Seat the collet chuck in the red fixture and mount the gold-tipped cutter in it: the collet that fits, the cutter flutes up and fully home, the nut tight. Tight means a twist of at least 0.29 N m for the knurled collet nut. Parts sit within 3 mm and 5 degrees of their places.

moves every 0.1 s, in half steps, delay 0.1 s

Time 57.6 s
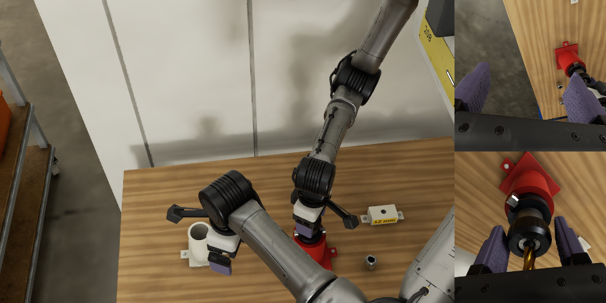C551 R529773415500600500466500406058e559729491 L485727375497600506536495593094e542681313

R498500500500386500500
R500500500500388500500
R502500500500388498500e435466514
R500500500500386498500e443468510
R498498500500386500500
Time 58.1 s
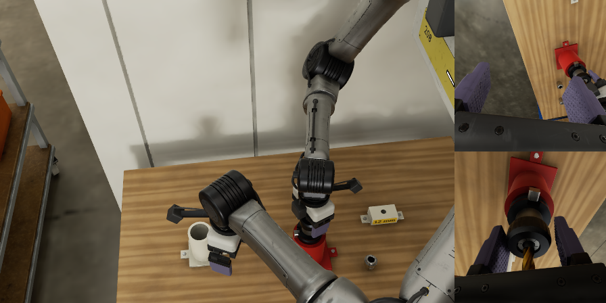C551 R529773415500600501562500422058e543721496 L484727375497600506536495593094e542681313

R500500500500386500500
R500500500500388500500
R500500500500388498500
R500498500500386498500
R500498500500386500500
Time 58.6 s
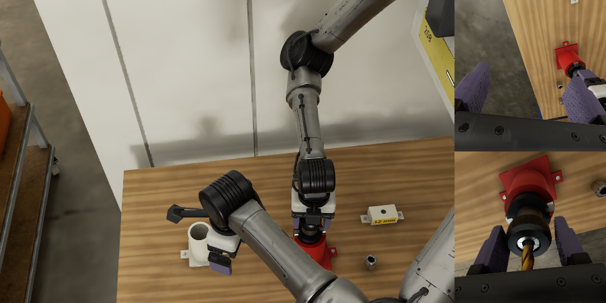C551 R529773415500600501599500511058e530712496 L485727375497600506536495593094e541681313

R500500500500386500500
R500500498500386498500
R500500500500388498500
R500498500498388500500
R502500500498386500500e462452480
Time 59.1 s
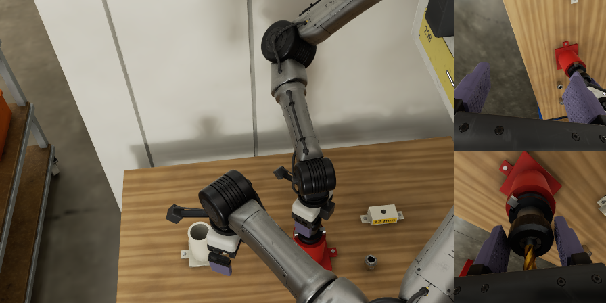C551 R529773415500600500543500590058e519701492 L485727375497600506536495593094e541681313

R500500500500386500500
R498500498500386500500
R500500500500386500500
R500498500500386500500
R500498500500388500500
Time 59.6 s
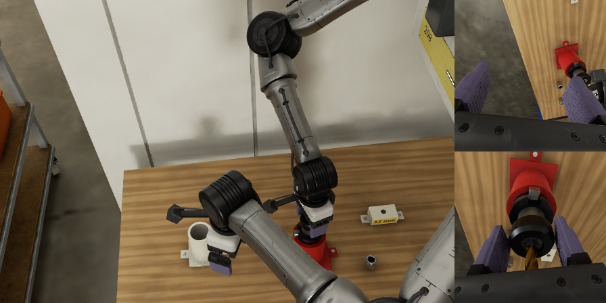C551 R529773415500600500445500584058e511689486 L485727375497600506536495593094e542681313

R500500500500388500500
R500500500500414498500
R500500500500458498500
R500500500500490500500
hold
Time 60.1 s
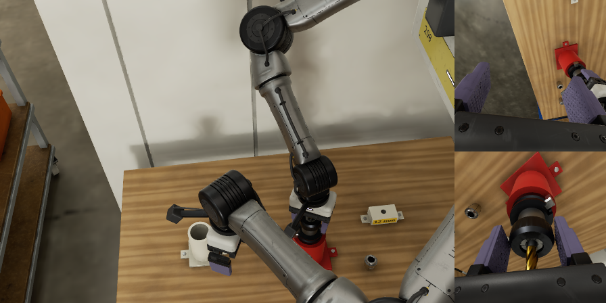C551 R529773415500600500408500539058e508683481 L485727375497600506536495593094e542681313

R500500500500500500460
R500500500500500500460
R500500500500502500460
hold
R500498500500500500460
R502500500500500500490
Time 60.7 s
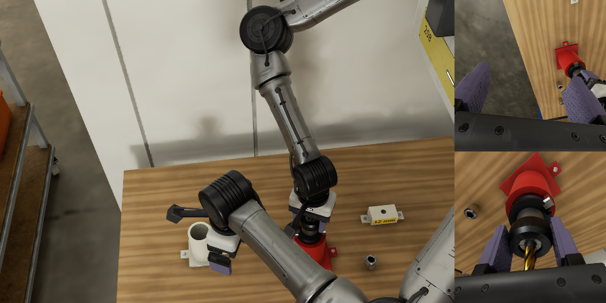C551 R529773415500600500408500540050e508683481 L484727375497600506536495593094e542681313

R502500500500500500490
R502500500500528500490
R502500500500572500500
R502500500500604500500
R504500498500614500500
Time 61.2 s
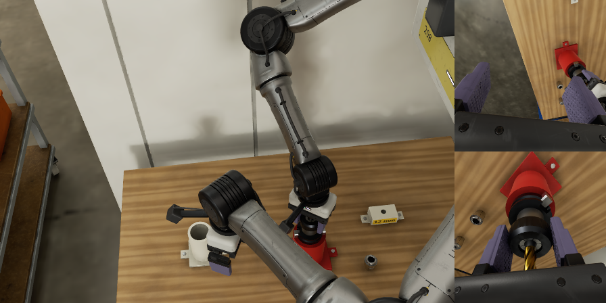C551 R529773416500600500432500574049e510688485 L484727375497600506536495593094e542681313

R504500498500614500500
R504500498500616500500
R504500498500616498500e528540521
R504500498500616498500
R504498498500614500500
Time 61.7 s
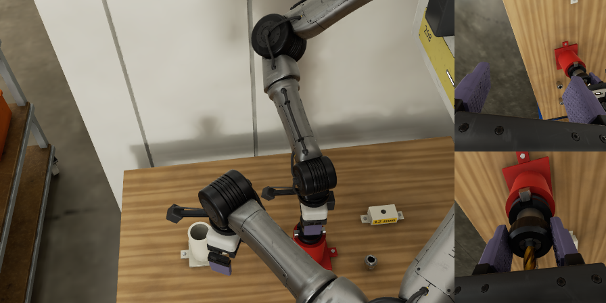C551 R529773416500600500517500598049e517699491 L484727376497600506536495593094e542681313

R504498496500616500500
R502498496500616498500
R502500496500616498500
R502498496500616500500
R502498496500616500500
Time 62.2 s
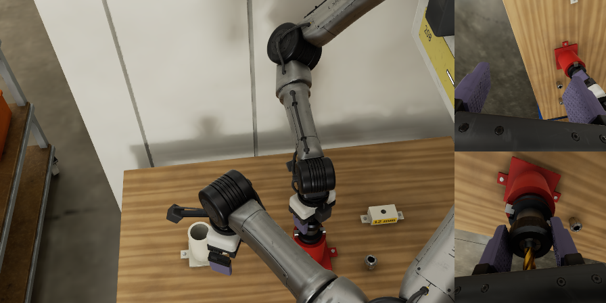C551 R529773416500600501596500527049e528710495 L485727376497600506536495593094e542681313

R502498496500614500500e547540504
R500498496500614498500
R500498496498616500500
R500498496500616500500
R500498496500616500500
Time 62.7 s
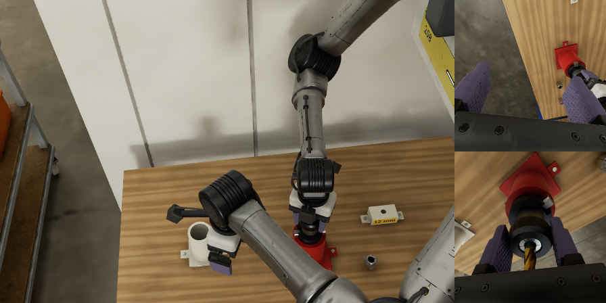C551 R529773416500600500580500440049e542721496 L485727376497600506536495593094e542681313

R500498496500616500500e557532488
R500498496498616500500
R498498496500616500500
R498498496500616500500
R498498496500616500500e566526474
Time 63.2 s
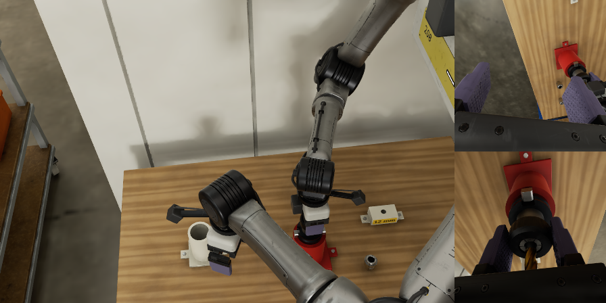C551 R529773416500600501491501400049e558729492 L485727375497600506536495593094e542681313

R498498498500616500500
R498498498500616500500
R498498498500616500500e568514459
R498498498500616500500
R500498498500616500500
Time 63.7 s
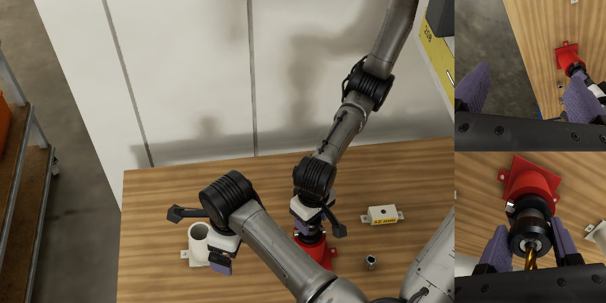C551 R529773415500600500411500455049e575733482 L485727375497600506536495593094e542681313

R500498498500616500500e565502450
R500498500500616500500
R500498500500614500500e550494455
R500498500500586500500e524496476
R500498500500542500500
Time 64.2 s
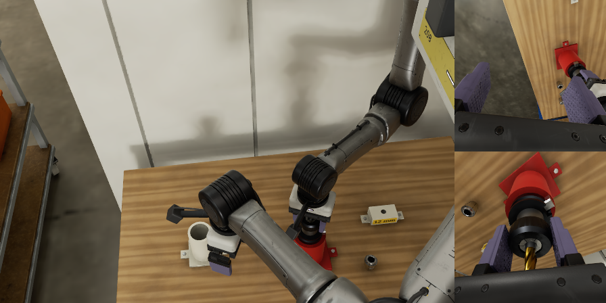C551 R529773415500600500414500552049e588733471 L485727375497600506536495593094e542681313

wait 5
R502496500
hold
hold
R500496498500500500510
R500496498500500500509
hold
hold
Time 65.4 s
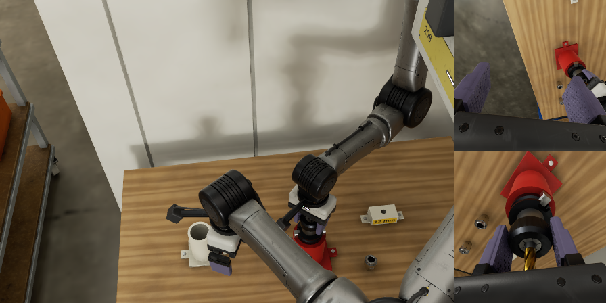C551 R529773415500600500420500560052e588733471 L485727375497600506536495593094e542681313

hold
hold
hold
R500502502500472500500e500500502
R500500502500430500500
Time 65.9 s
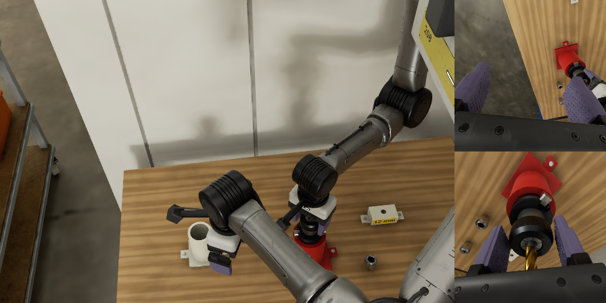C551 R529773415500600500416500554058e588733471 L485727375497600506536495593094e542681313

R500500500500398500500
R498500500500388500500
R500500500500388500500e425500559
R502500500500388500500
R500500502500388500500e424488549
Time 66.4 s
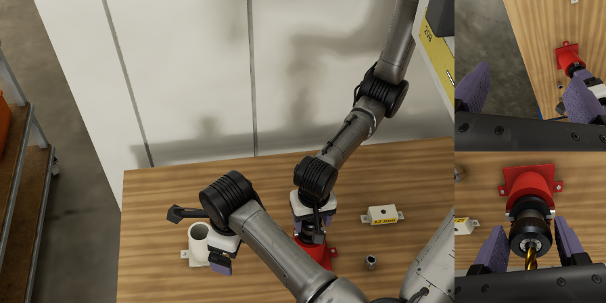C551 R529773415499600501411500454058e573733484 L484727376497600506536495593094e542681313

R502500500500388498500
R498500500500388498500
R498500500500388498500e429478531
R500500500500388498500
R500500500500388498500
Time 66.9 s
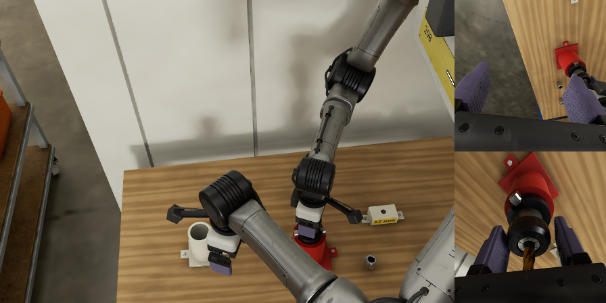C551 R529773415500600501482501402058e555728492 L485727375497600506536495593094e542681313

R500500500500388498500
R500500500498388500500e435466516
R500500500498388500500
R500498500500388500500e450470507
R500498498500388498500
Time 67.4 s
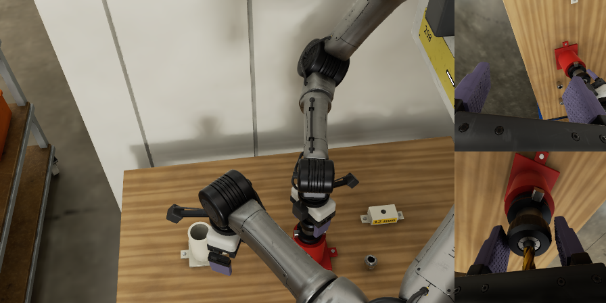C551 R529773415500600500573500432058e540720496 L484727375497600506536495593094e542681313

R500500500500388498500
R498500502500386500500
R500500500500388500500
R502500500500388500500
R502500500500388500500
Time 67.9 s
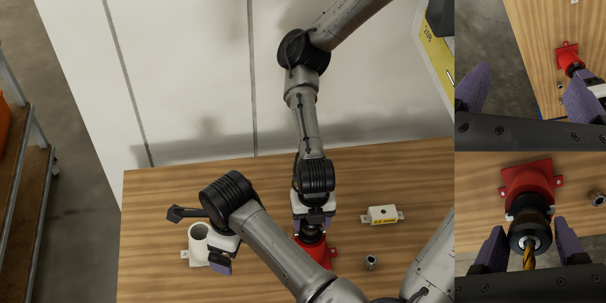C551 R529773415500600500597500526058e528710495 L485727375497600506536495593094e542681313

R500498500500388500500
R500498500500388498500
R500500500500388498500
R500500500500388500500e460452478
R500500498500388500500
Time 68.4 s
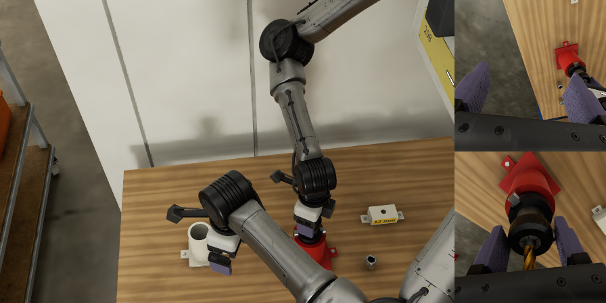C551 R529773415500600500530500595058e518699491 L485727375497600506536495593094e541681313

R498498498500388500500
R500500500500386498500
R500500502500388498500
R500500500500388500500
R502498500498388500500
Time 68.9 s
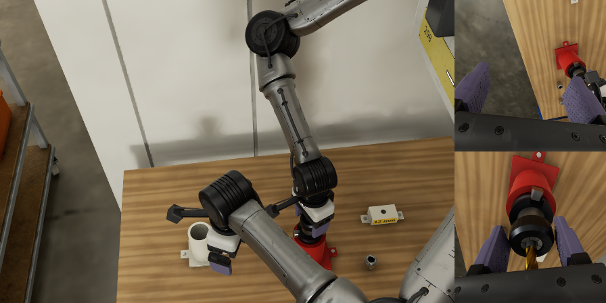C551 R529773415500600501436499577058e510688484 L485727375497600506536495593094e541681313

R502498500500416500500
R500500500500458500500
hold
R500500500
hold
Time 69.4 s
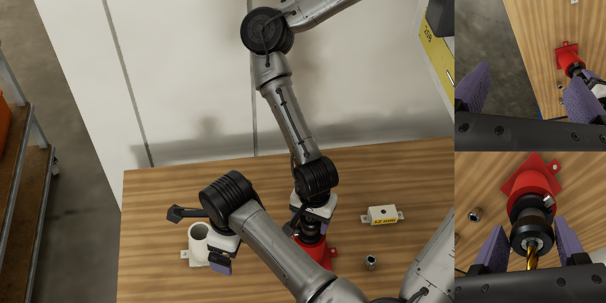C551 R529773415500600500412500547058e508684481 L485727375497600506536495593094e542681313

hold
hold
R500502500
hold
hold
R500500500500500500460
R500500500500500500460
R500500500500500500460
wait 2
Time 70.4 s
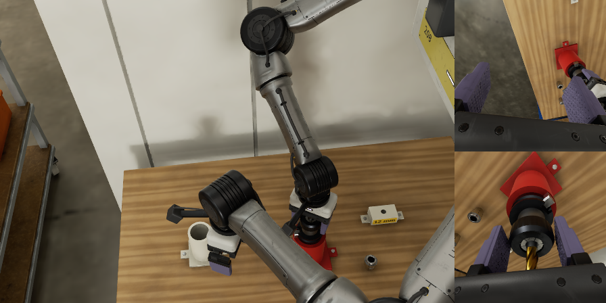C551 R529773415500600500412500547052e508684482 L485727375497600506536495593094e542681313

R500500500500500498460
R502500498500500498490
R502500498500528500490
R502500498500572500490
R502500498500604500500
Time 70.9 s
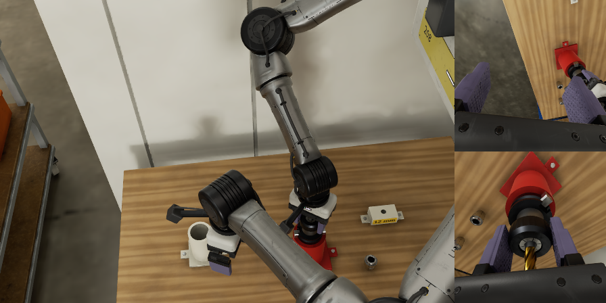C551 R529773416500600501424499565049e510687483 L484727376497600506536495593094e541681313

R502500498500614500500
R502500498500616500500
R502500498500616500500e526540524
R502500498500616500500
R502500496500614500500
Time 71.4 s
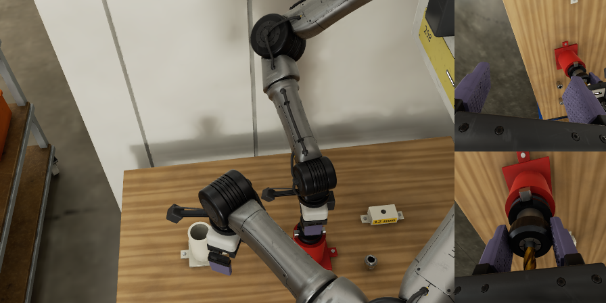C551 R529773416500600500515500599049e516697490 L484727376497600506536495593094e542681313

R502500496500614500500
R502500496500616500500
R502500496500616500500
R502500496500616500500
R502500496500616500500
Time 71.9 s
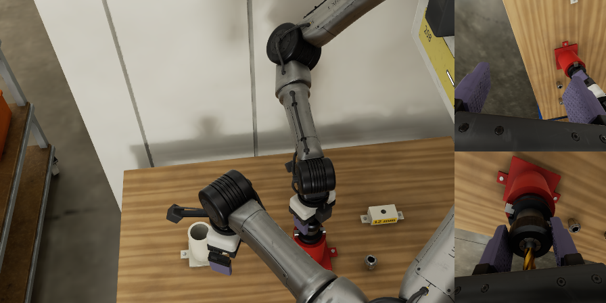C551 R529773416500600501592500540049e527709495 L485727376497600506536495593094e542681313

R500500496500616500500e545538506
R500500496500616500500
R500500496500616500500
R500500496500616500500
R500500496500614500500
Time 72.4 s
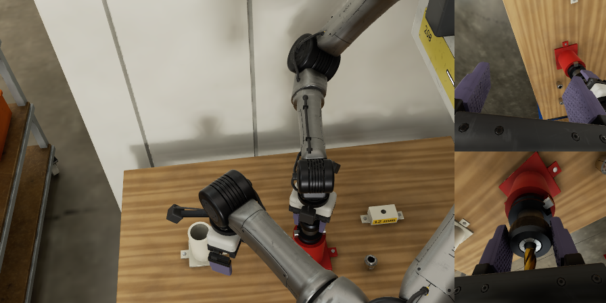C551 R529774416500600501582500443049e540719496 L485727376497600506536495593094e542681313

R500500496500614500500
R500500496500616500500e557532488
R500500496500616500500
R498500496500616500500
R498500496500616500500
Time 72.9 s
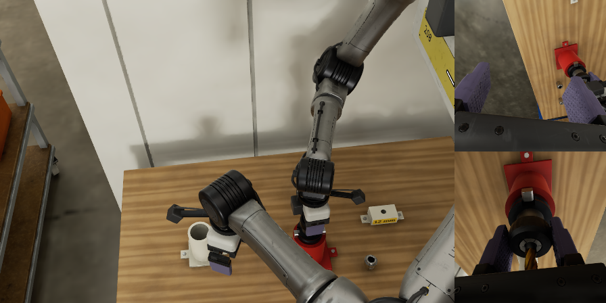C551 R529774416500600500495500400049e555728493 L485727376497600506536495593094e542681313

R498500498500616500500
R498500498500616500500e565520468
R498500498500616500500
R498500498500614500500
R500500498500616500500e566510456
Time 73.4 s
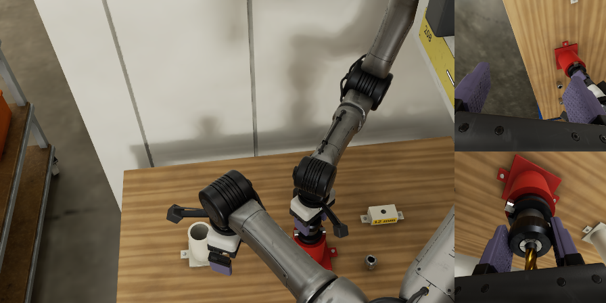C551 R529774415500600500412500452049e573733484 L485727375497600506536495593094e542681313

R500500498500608500500
R500500500500596500500
R500500500500586500500
R500500498500578500500e541496462
R500500500500572500500
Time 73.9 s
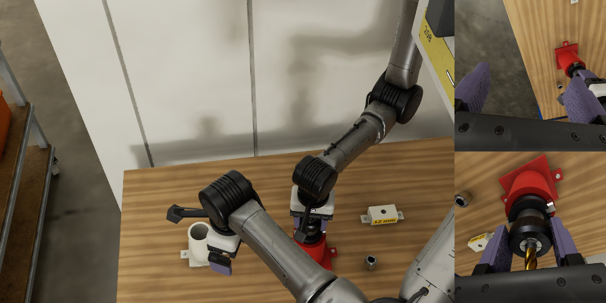C551 R529774415500600500405500530049e586733473 L484727375497600506536495593094e541681313

R500500500500568500500e518496482
R502500500500550500500e506500495
R502500502500526500500
hold
hold
